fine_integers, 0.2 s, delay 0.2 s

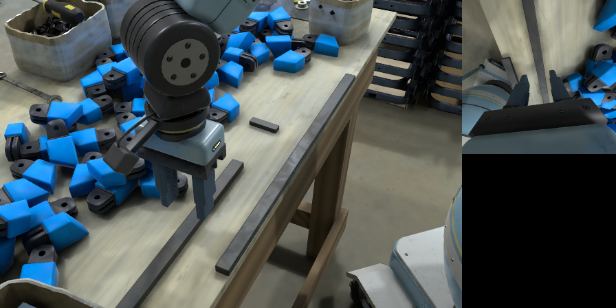R 47 740 63, 0 -1 -100, 70 71 0, 42. Camera -424 818 541, 73 -21 -65, -30 -95 -2
4727,74020,6289,11842,29036,-90,4219

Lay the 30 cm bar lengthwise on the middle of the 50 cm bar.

4920,74157,3425,12044,29002,41,4219
